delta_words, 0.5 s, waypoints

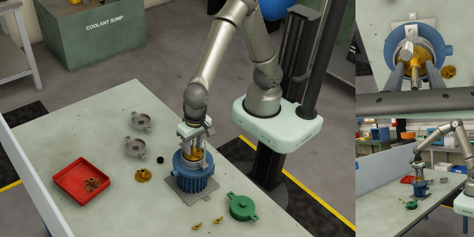R 58 927 897, 0 100 0, -80 0 -60, 38. Base. Camera 1117, 0 66 75, 100 -1 0

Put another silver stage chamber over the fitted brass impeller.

R left 4 up 79 away 2 B500500500
